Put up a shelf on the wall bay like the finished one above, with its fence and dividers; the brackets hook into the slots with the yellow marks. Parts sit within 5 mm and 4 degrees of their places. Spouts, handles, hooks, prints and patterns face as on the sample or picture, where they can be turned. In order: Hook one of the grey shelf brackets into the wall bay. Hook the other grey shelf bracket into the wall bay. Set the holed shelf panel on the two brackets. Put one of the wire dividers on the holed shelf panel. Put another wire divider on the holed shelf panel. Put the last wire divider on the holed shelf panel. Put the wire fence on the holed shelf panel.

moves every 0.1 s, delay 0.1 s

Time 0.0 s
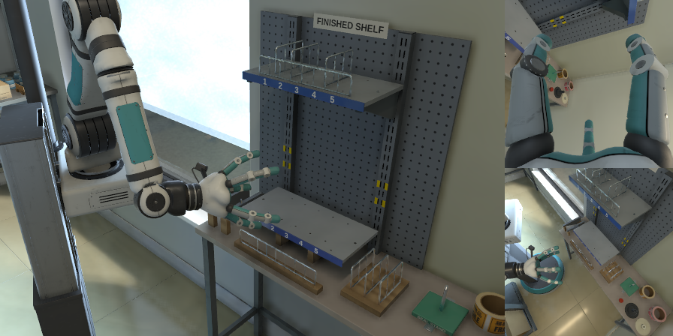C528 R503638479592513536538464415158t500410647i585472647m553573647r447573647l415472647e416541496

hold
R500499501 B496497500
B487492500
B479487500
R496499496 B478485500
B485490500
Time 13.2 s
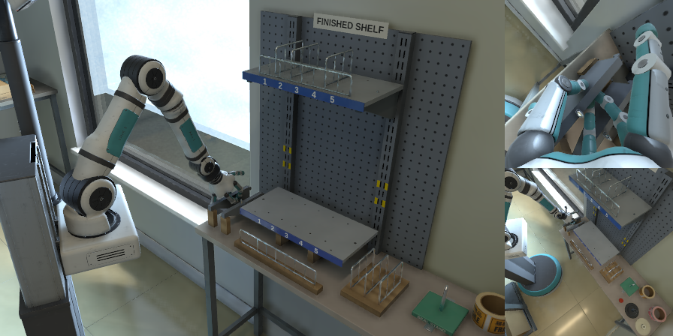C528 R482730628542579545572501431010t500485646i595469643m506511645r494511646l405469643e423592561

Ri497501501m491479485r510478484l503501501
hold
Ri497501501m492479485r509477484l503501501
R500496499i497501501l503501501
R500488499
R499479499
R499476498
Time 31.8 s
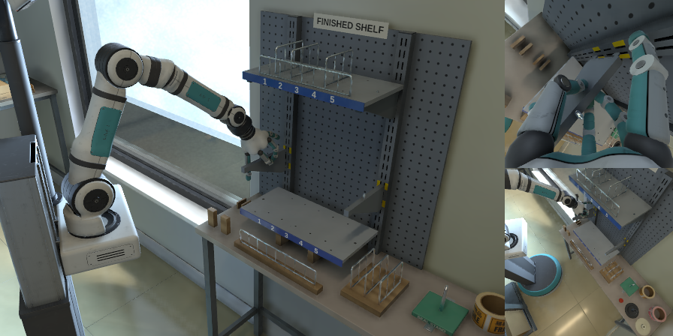C528 R516683613549580535568490427010t500484646i589471645m507510645r493510645l403468642e415580540

R506498505500498501500t500528479m498480488r503478487
R505498504
R505498504
R504500503
R502502501
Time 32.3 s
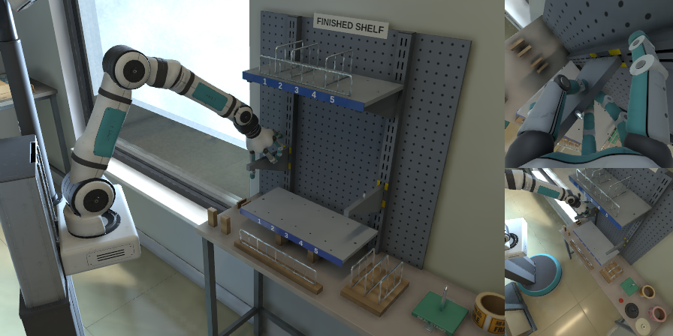C528 R519683617547581536570491429010t500484646i589471645m507510645r493510645l403468642e418582543

R500503499
R500504499m499480490r502478488
R500503499
R500500499
hold
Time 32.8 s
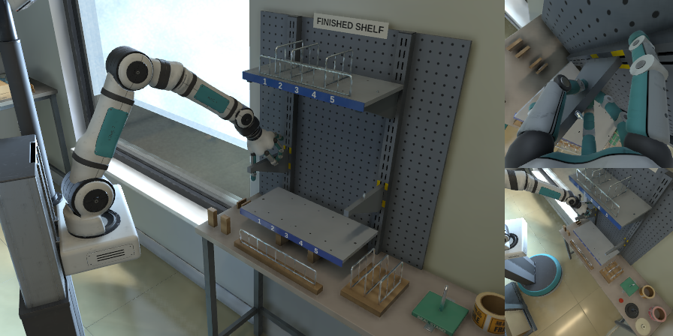C528 R519685617547581536570491429010t500484646i589471645m507510645r493510646l403468642e419582543

hold
R500500499t500520487m498485492r504483491
Rt500504498i499500500m510501503r490500502l501501501
Rt500468508i498501501m525528509r476527509l503501502
Rt500440505i497501501m539551506r463549506l507502503
Rt500437501m532551500r464556498
Rt500457494m522536495r476540493l504501501
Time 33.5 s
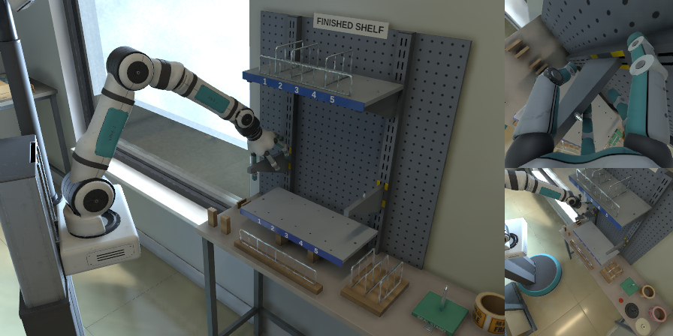C528 R520686617547581536570491429115t500432653i587472646m539551654r461550654l410471645e419582543

R499499498t500478494i499500500m514522493r486523493l505502501
hold
Rt500494498m504506497l503501501
R499499499
R497493497t500499499
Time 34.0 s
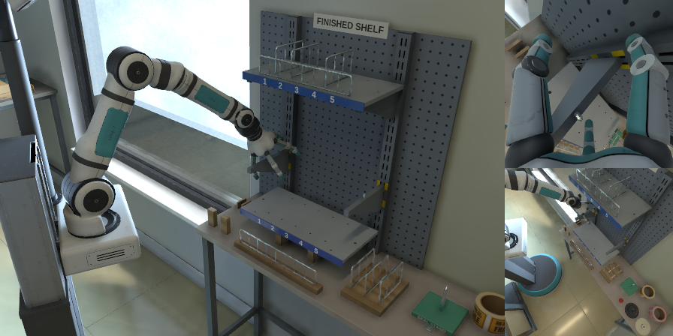C528 R520686617547581536570491429158t500409647i585472647m553572647r447573647l414472647e419582543

R495483494t500501500
R493476492t500505500i497501500m498498500r502497500l504501500
R491476491501501501500t500508500i493502500m496495500r504495500l507502500
R487477487505502502500t500510500i491503500m494492500r505492500l509503500
R480477480509504504500t500510500i490503500m494491500r506492499l509503500
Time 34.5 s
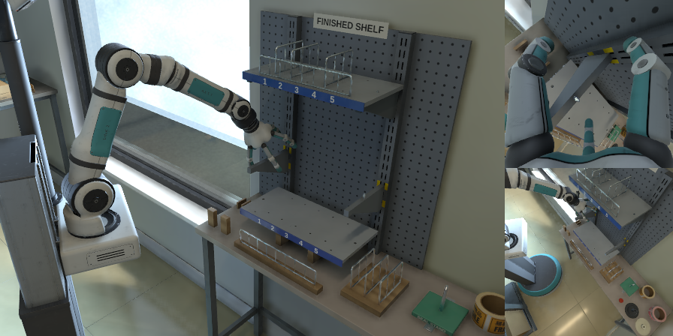C528 R515675613546580538569494428150t500417647i579474647m549567647r451567647l422474647e412578537

R476480471512506506500t500509500i490503500m494491500r506492499l510503500
R477486464514506506500t500507500i490504500m494492500r506492500l510503500
R482495459514506505500t500505500i489504500m494491500r506492500l510503500
R490505456511505503500t500505500i489504500m493491500r506491500l510504500
R498514455509504501500t500506500i489503500m493491500r506491500l510504500
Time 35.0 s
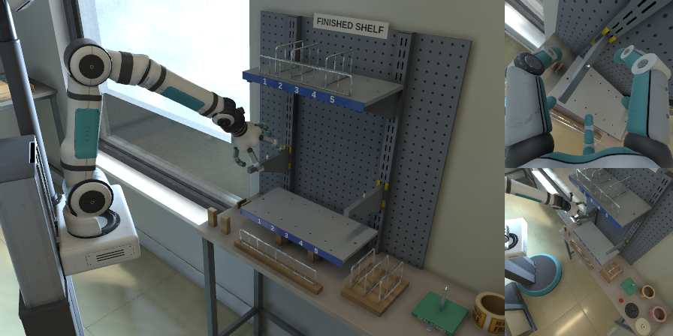C528 R505670594544574551560518422121t500429647i563480647m539554647r461554647l436479647e397573525

R505522455507503500500t500508500i490503500m494491500r506491500l511504500
R511527456505502499500t500508500i496501500m497496500r503496500l504501500
R514531459503501498500t500509500i496501500m498497500r503496500l504501500
R515534461502501497500t500508500
R514536462503502497500t500504499i488504498m492489498r508490498l513504498
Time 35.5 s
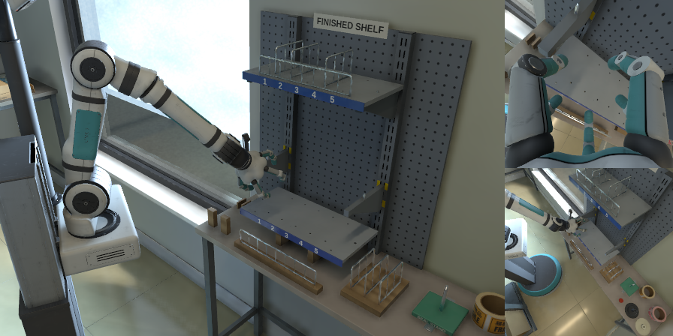C528 R512685571547567557558525422099t500441647i554482647m534546647r466546647l445482647e407575523

R513538464504502497500t500499500i499500500m499499500r501499500l501500500
R512539466504503496500t500501500
R511538467504504495500t500502500
R508533472503503495500l498499500
R506527479501501496500i501500500
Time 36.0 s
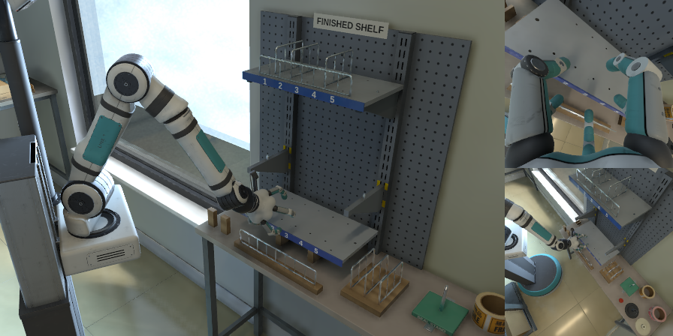C528 R519706553555559559556527421095t500444647i552483647m532545647r468545647l447483647e429584518

R503517486500500497500
R501509493
R500503497
hold
hold
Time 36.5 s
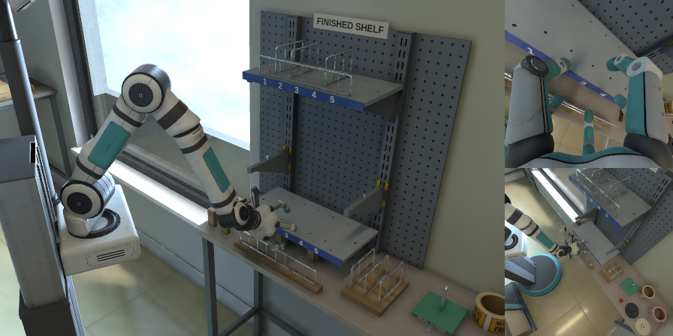C528 R521712549556558559556526421095t500444647i553483647m533545647r467545647l447483647e435587516

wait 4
R499499500
hold
hold
R505505506499500500500
R511512512
R516518516499501501500
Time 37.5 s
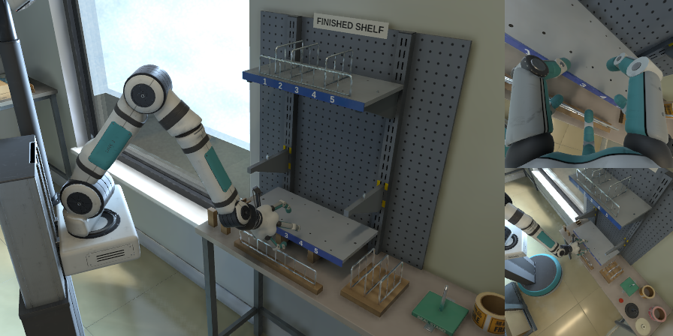C528 R523714552556558559556525421095t500444647i553483647m533545647r467545647l447483647e438589517

R518518518
R516514516502500498500
R512509512505500494500t500502500i498501500m499499500r501499500l502501500
R509504510508500491500t500505500i495502500m497496500r503496500l505502500
R508502509511500489500t500505500
